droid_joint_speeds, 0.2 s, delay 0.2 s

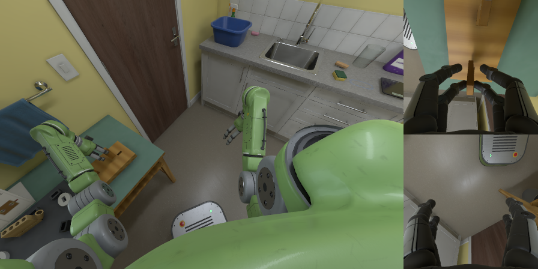R joints 26 -41 93 65 106 164 -10, 381 -342 218, 0 0 -100, 0 100 0, 126, tips 18 -74 147, 18 74 147, -18 74 147, -18 -74 147. L joints 23 22 27 61 137 138 -32, 579 365 146, 10 -13 -99, 77 64 -1, 32, tips 18 24 146, 18 -24 147, -18 -13 147, -18 12 147. Torso joints 734. Base. Camera 99 -25 807, 51 -20 -84, -36 -93 0

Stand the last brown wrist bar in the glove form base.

[0.00, 0.00, 0.00, 0.00, 0.00, 0.00, 0.00, 0.00, 0.000, 0.000, 0.000, 0.000, 0.000, 0.000, 0.000, 0.000, 0.000, 0.000, 0.000, 0.000, -0.05, 0.10, -0.10, -0.09, 0.10, -0.13, 0.06, 0.75, 0.000, 0.000, 0.000, 0.000, 0.000, 0.000, 0.000, 0.000, 0.000, 0.000, 0.000, 0.000, 0.000, 0.000, 0.000, 0.00]
